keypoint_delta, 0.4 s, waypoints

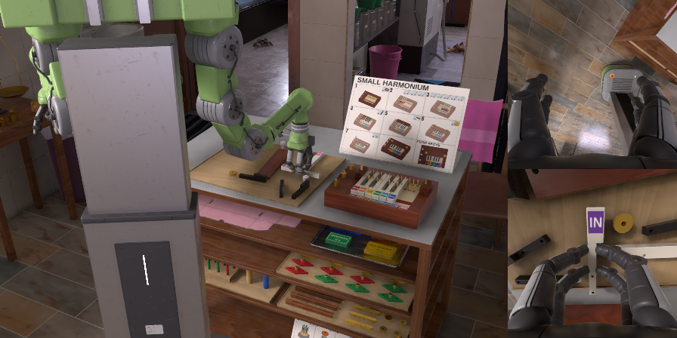R 129 898 1760, 0 100 0, 52 0 86, 7, tips 19 -11 145, 18 12 145, -18 11 145, -18 -12 145. L -668 704 1734, 0 100 0, 100 0 2, 126, tips 18 74 147, 18 -74 147, -18 -74 147, -18 74 147. Base. Camera 1715, -2 45 89, 100 4 0

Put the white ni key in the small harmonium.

R512443491504501505495501494t500511495i500484493m500484493r500516493 L500500500499500500499500500 B500500500
